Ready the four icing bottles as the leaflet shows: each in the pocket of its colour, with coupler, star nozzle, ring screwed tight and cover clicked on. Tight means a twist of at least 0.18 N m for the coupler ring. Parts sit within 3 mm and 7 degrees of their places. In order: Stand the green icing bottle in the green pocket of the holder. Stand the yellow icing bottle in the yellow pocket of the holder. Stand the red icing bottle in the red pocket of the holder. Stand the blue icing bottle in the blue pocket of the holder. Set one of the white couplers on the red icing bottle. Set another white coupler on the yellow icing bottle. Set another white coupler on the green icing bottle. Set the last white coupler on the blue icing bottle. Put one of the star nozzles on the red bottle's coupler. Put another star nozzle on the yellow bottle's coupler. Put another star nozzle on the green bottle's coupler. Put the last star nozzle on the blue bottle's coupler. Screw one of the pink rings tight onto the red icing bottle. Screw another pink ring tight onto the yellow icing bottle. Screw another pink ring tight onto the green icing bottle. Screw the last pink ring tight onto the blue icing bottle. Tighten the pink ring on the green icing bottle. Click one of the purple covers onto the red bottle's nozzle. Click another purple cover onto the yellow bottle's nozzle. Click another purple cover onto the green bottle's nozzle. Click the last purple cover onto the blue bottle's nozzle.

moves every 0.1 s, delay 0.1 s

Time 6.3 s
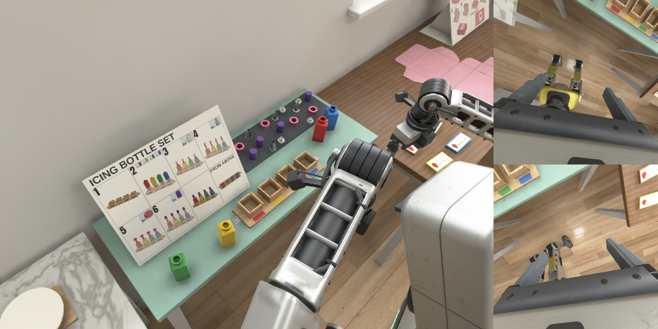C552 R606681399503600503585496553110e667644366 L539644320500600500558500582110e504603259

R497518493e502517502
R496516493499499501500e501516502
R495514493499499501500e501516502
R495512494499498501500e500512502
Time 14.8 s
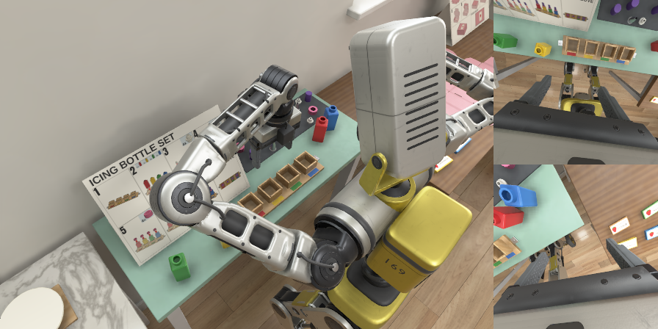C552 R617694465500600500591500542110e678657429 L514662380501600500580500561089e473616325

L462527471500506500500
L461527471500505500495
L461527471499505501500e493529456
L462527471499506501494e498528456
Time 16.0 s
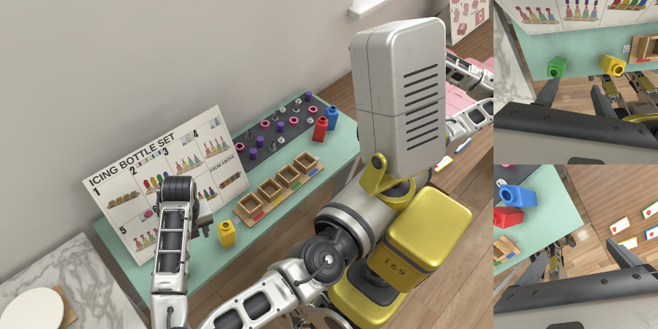C552 R617694465500600500591500542110e678657429 L465698342500600500592500538060e472654273

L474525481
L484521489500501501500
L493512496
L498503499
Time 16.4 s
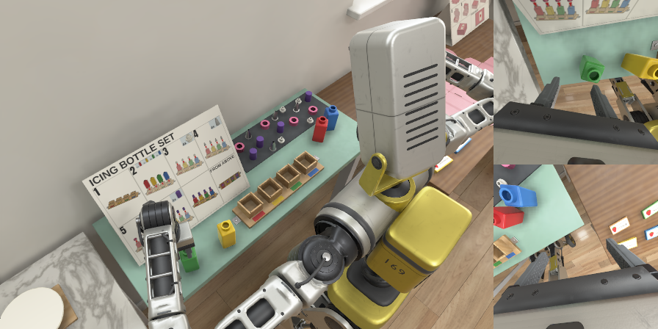C552 R617694465500600500591500542110e678657429 L455708335500600500594500535060e477658266

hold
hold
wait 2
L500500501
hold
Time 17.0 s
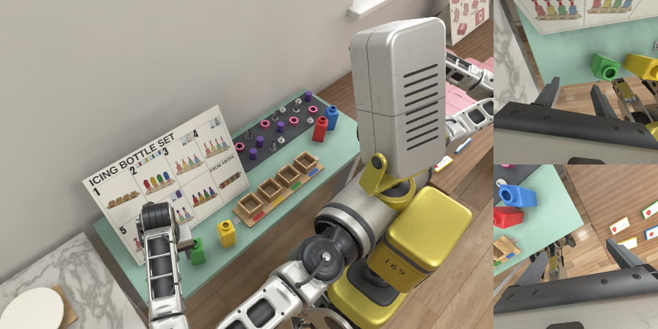C552 R618694465500600500591500542110e678657429 L455708335500600500594500535060e477658266

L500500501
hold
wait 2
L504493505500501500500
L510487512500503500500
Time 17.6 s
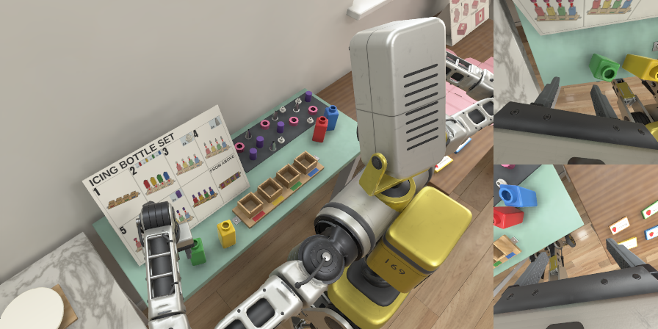C552 R617694465500600500591500542110e678657429 L455708335500600500594500535060e477658266

L518490522500506500500
L524498529500508500500
L521508525500506500500e488492519
L513513516500504500500e492495513
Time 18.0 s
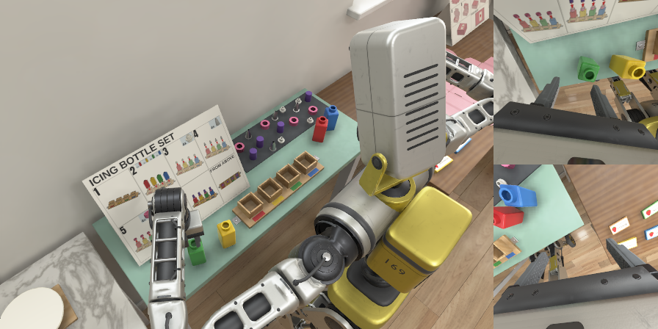C552 R618694465500600500591500542110e678657429 L462705344500600500596500527060e472656273

L506510507e497498505
hold
hold
hold
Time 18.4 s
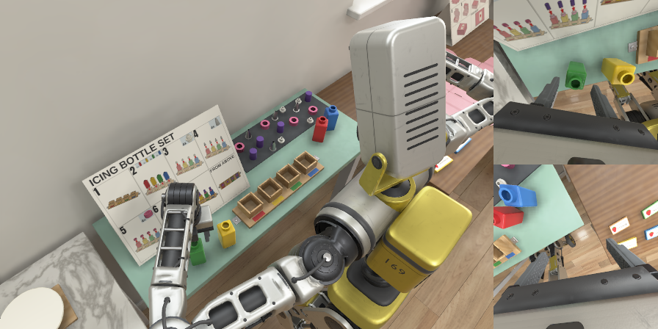C552 R618694465500600500591500542110e678657429 L466709348500600500597500524060e470655276

hold
hold
L499500500
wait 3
L500509500
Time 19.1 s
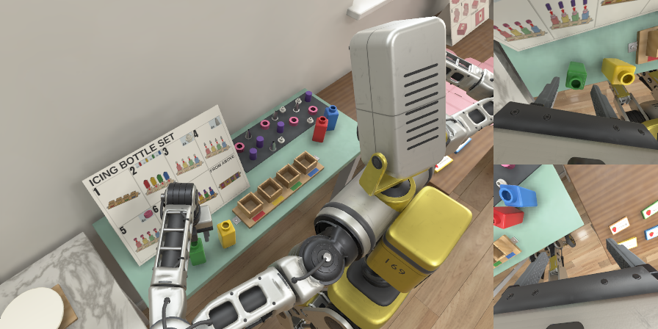C552 R617694465500600500591500542110e678657429 L465708348500600500597500524060e470655276

L500519499
L500524499
L500523500
L500518500
